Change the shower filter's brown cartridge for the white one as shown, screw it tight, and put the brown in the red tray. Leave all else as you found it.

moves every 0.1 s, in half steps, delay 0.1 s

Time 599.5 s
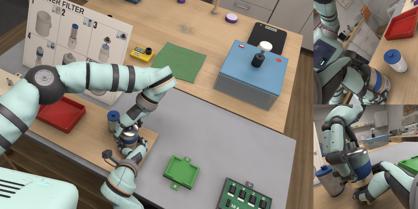C551 R496686357463553576590500544044t513507605i518563605m504565605e526697258 L495670358502600499583499556072t513502604i517416605m504419606e448611348

L498498500503610503500e507464485
L498498500502610500500
L500498500500610500500
L500496500500610500500
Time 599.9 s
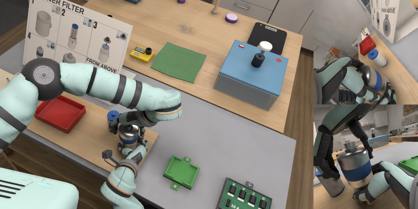C551 R496686357462553576590500544044t513507605i518563605m504565605e526697258 L495670358500600499597500475070t513502604i517419605m504419606e449602345

L498496498500608498500
L499498496500608498500
L500498498500606500500e435490525
L500498498500608500500
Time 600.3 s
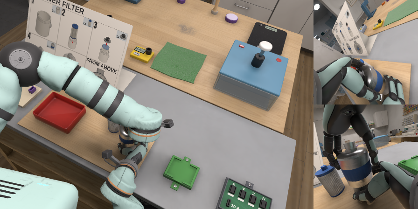C551 R496686357463553576590500544044t513507605i518563605m504565605e526697258 L495670358500600500544500410070t513502604i517419605m504419606e439594347

L498498500500608500500
L497498497498608500500
L498498498498604498500
L498498500498592498500
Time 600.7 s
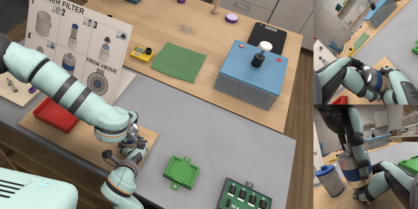C551 R496686357463553576590500544044t513507605i518563605m504565605e526697258 L495670357498600500462500408070t513502604i517419605m504419606e421594353

L498498502498578500500
L500498502498556498500
L500496502498536498500
L500498502498518500500
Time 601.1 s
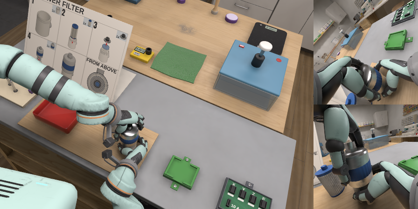C551 R496686358463553576590500544044t513507605i518563605m504565605e526698258 L494670357500600501416500446070t513502604i517419605m504419606e407598356

hold
hold
hold
hold
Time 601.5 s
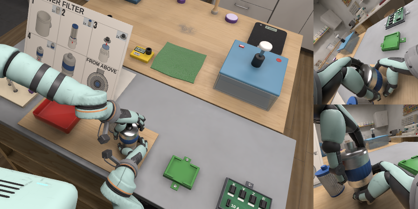C551 R496686358463553576590500544044t513507605i518563605m504565605e526697258 L494670357500600500412500453070t513502604i517419605m504419606e405598356

hold
hold
L498498500
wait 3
L500498498500496500500t500493500i500506500m500505500
L501498496500490500500t500488500i500512500m500511500
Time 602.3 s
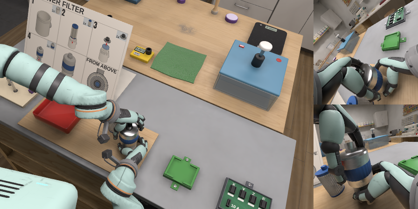C551 R496686358463553576590500544044t513507605i518563605m504565605e526698258 L494670357500600500412500453070t513502604i517419605m504419606e405599356

L503496497500478500500t500487500i500513500m500512500
L502496498500460500500t500497500i500502500m500500499
L500498498500430500500t501486499i500508500m500501499
L500498498500404500500t503473497i500516499m500505499
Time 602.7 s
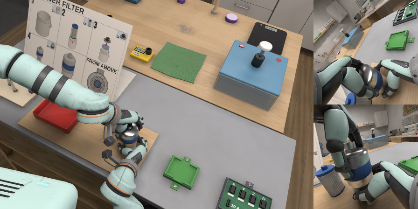C551 R496686358463553576590500544044t513507605i518563605m504565605e526698258 L495670357500600500422500437055t512495604i518427605m504427606e408598356

L502496500502394500500t503468494i499521498m500509499
L502496500502392502500m500509499
L502496502502390502500t504466492i499524496m500512498
L500496502502390502500
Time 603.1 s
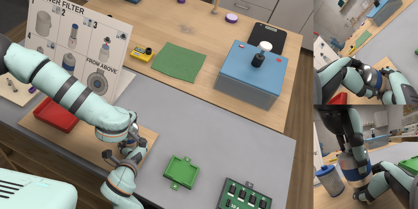C551 R496686358463553576590500544044t513507605i518563605m504565605e526697258 L495670357500600499488499401053t512493604i518428605m504427605e426594352

L500496500502392500500i499523496
L500496500502392500500
L498496502500390502500
L498496502500390502500
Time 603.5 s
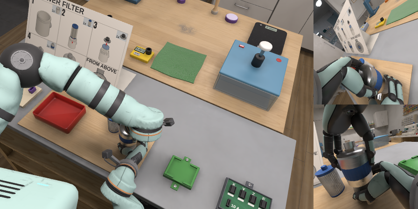C551 R496686358462553576590500544044t513507605i518563605m504565605e526697258 L495670358500600499574499432052t512493604i518428605m503428605e445598346

L498496500502392500500
L498496500502392500500
L496496499500392500500e508548510
L496496499500392500500
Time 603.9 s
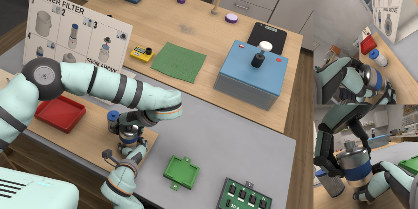C551 R496686358462553576590500544044t513507605i518563605m504565605e526697258 L495670358500600500600500509052t512493604i518428605m503428605e450606346

L496496499500390500500t505465492
L496496499500390500500
L496498499498392498500
L496498499498392498500
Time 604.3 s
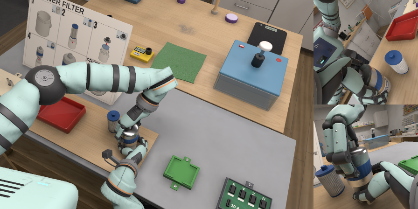C551 R496686358462553576590500545044t513507605i518563605m504565605e526697258 L494670357500600501568500574052t512493605i519428605m503428605e445614350

L496498499498390500500e417578535
L497498497498390500500
L497496497500390500500
L498496498498392498500
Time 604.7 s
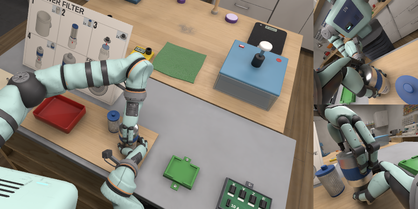C551 R496686358462553576590500545044t513507605i518563605m504565605e526697258 L494670357500600501491499600052t512493605i518428605m503428605e427630358

L498496498498404498500
L498496498498418498500e446554494
L500496498498440498500
L500496498500462498500
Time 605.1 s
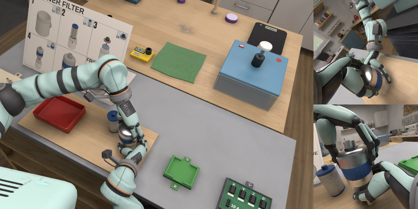C551 R495686358462553576589500545044t513507605i518563605m504565605e526697258 L494669357499600500423499564052t512493605i518428605m503428605e410645358

L500496498500480498500
hold
hold
L500496498500502500500t504473495i498518498m501508499
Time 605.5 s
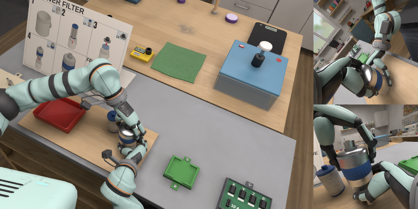C551 R495686358462553576590500545044t513507605i518563605m504565605e526697258 L494669357500600501416500554052t512493605i518428605m503428605e408646358

L500496498500506500500t501491500i499506500m500503500
L500496498500510500500t500501500i500499500m500499500
L498496498500516500500t499501500i501499500m500499500
L498498498500530500500t499501500i501499500m500498500
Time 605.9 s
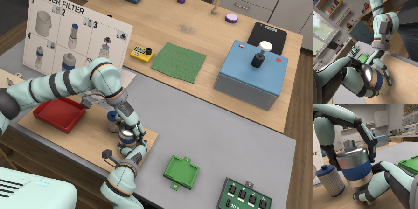C551 R495686358462553576590500545044t513507605i518563605m504565605e526697258 L494669357500600500418500557055t513495605i518427605m503427605e409646358

L500498498500550500500t499502500i500498500m500498500
L500498500500576500500t500506499i500495500m500494500
L500498500500596500500t500508500i500491500m500492500
L502496500500604500500t500506500i500494500m500495500
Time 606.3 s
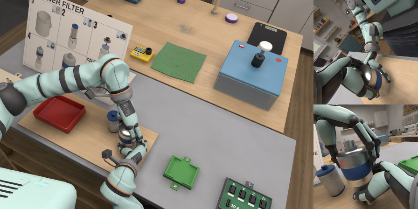C551 R495686358463553576590500544044t513507605i518563605m504565605e526697258 L494669357500600500446500584061t512497604i518424605m503424605e416639359

L502496498502606500500t500502500i499499500m500499500
L500496498502606500500
L500496500502604500500
L500496500502606500500
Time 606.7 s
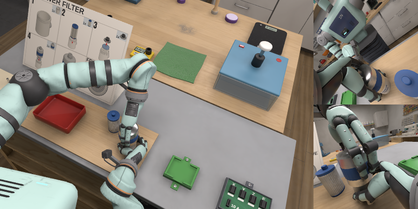C551 R495686358462553576590500544044t513507605i518563605m504565605e526697258 L494670357501600499525500597071t513503604i518419605m503419605e434623356

L500496498504606501500
L500496498504606501500
L500498500502606502500
L500498500502606502500
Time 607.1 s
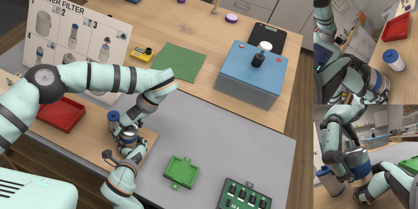C551 R495686358462553576590500544044t513507605i518563605m504565605e526697258 L494669358501600499587499549071t513502604i517419605m503419605e448610348

L500498500502608500500e496462489
L498498500502608500500
Rt499532493m499488498 L500498498502606500500
L500498498500604500500e465474511
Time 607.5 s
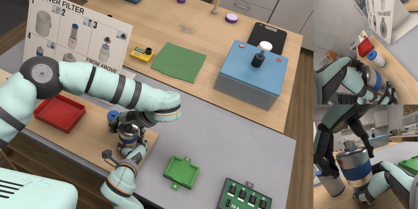C551 R495686358462553576590500545044t513507605i518563605m504565605e526697258 L494669358500600499591500459071t513502604i517419605m503419605e447598345

L500496498500604500500
L500496498500604498500
L498496498500604500500
L498498498498604500500
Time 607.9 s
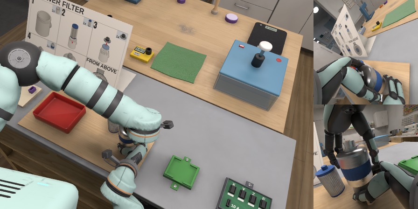C551 R495686358462553576590500544044t513507605i518563605m503564606e526698258 L495669358500600500541500409071t513503604i517419605m503419605e438594348

L498498498498604500500
L498498498498604500500e408518529
L498498498498602498500
L498498500498592498500
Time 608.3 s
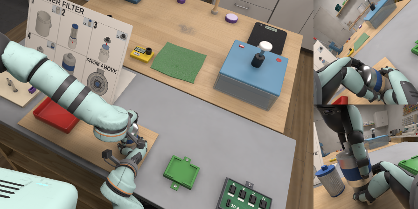C551 R495686358462553576590500544044t513507605i518563605m503564606e526697258 L495669357499600500461500408071t513503604i517419605m503419605e420594353

L498500502498576500500
L500498502498556498500
L502496500498536498500
L502498500498516500500
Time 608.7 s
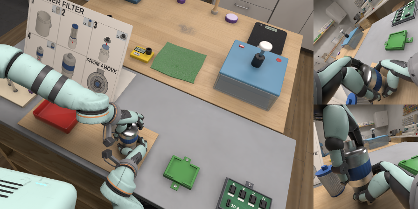C551 R495686358463553576590500544044t513507605i518563605m503564606e526697258 L494669357500600501416500446071t513503604i517419605m503419605e406598356

L500498500498504500500
L500498500
hold
Lt500496500i500502500m500503500
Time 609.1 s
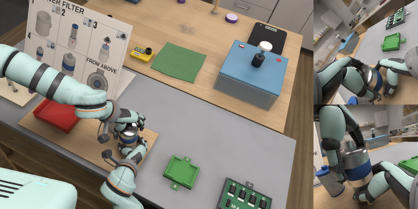C551 R495686358463553576590500544044t513507605i518563605m503564606e526697258 L494669357500600500412500453071t513503604i517419605m503419605e405599356

L500498498500496500500t500491500i500508500m500508500
L500498498500490500500t500487500i500511500m500512500
L500498498500478500500t500489500i500511500m500511500
L498498498502460500500t500493500i500502500m500500499
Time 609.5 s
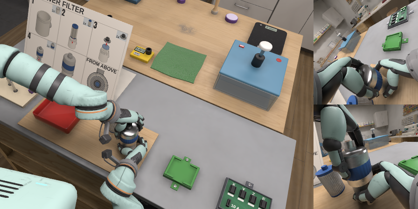C551 R495686358463553576590500544044t513507605i518563605m503564606e526697258 L494669357500600500415500447055t512495604i517427605m503428606e405599356

L500498498500430502500t502481499i500508500m500503499
L500498500500404502500t503469495i499517499m500508499
L502496500502394500500t503468494i499520498m500510499
L502496500502392500500t502466492i499522497m500513498
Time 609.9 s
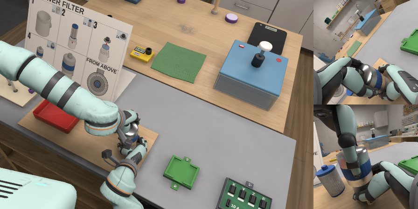C551 R495686358463553576590500544044t513507605i518563605m503564606e526697258 L494669357500600499468499405053t513493605i518427606m503427605e421595354

L502498502502390502500
L500498502502390502500
L498496502502392500500m501512498
L498496502502392500500
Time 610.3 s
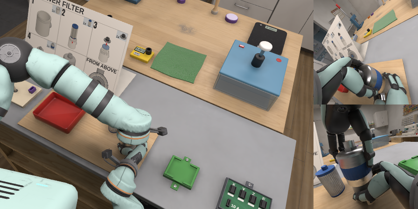C551 R495686358462553576590500544044t513507605i518563605m503564606e526697258 L494669357500600499539499408052t512493605i518428605m503428605e435594349

L498498500500392502500
L498498500500392500500
L498496500500390500500
L496496499500392500500
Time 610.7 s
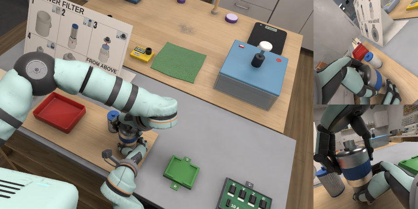C551 R495686358462553576590500544044t513507605i518563605m503564606e526697258 L494669358501600500595499468052t512493605i518428606m503428605e447599345

L496498499500392500500e508550512
L498498500500392500500
L496496499500394500500
L497498497500394500500
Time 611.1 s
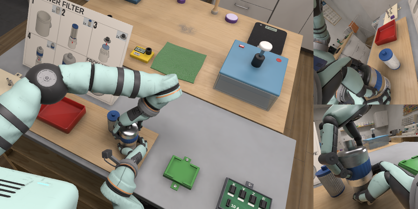C551 R496686358462553576590500544044t513507605i518563605m503564606e526697258 L494669358500600500587499549052t512493605i518428605m503428605e449609347

L497498497500392500500t505466492
L497498497498392498500
L497498497498392498500
L498498498500392500500
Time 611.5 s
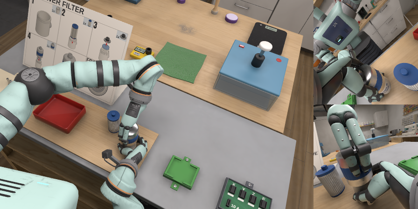C551 R495686358462553576590500545044t513507605i518562605m503564606e526697258 L494669357500600501513499599052t513493605i518428605m503428605e432625357

L498498498500392498500e413584516
L498498498498392498500
L498498498498404498500
L500496498500420498500
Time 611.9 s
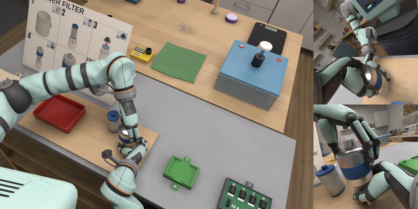C551 R495686358462553576590500545044t513507605i518562605m503564606e526697258 L494669357499600500445499583052t513493605i518428605m503428605e418638359

L500496498500440498500
L500496498500462498500
L500496498500482498500
L500496498500494498500
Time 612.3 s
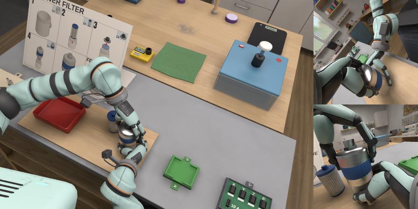C551 R495686358462553576590500545044t512507605i518562605m503564606e526697258 L494669357499600500417499556052t513493605i518428605m503428605e409645358

hold
hold
L500498498500504500500t501482498i499511499m500506499
L500498498500506500500t499500500i500501500m500501500
L500496498500510500500t500501500i500499500m500499500
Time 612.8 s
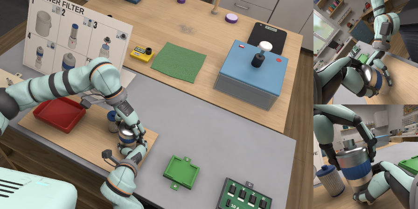C551 R495686358462553576590500545044t513507605i518562605m503564606e526697258 L494669357500600500417500556053t513493605i518428605m503428605e408645358

L500496498500516500500t500501500i500499500m500498500
L500498500500530500500t500501500i500498500m500498500
L498498500500550500500t500502500i500498500m500497500
L500498498500576500500t499509499i500491500m500492500
